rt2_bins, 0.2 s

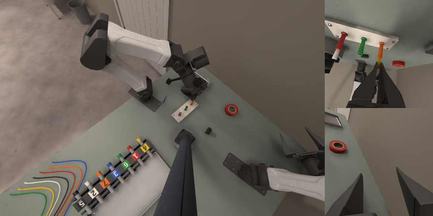R 273 -320 127, 75 60 -28, 60 -45 66, 75. L 181 83 72, -6 -70 -71, 100 -9 0, 8. Camera -116 35 619, 28 23 -93, 62 -78 0

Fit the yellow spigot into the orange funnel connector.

0 128 128 128 128 128 128 0 128 128 126 128 128 117 255
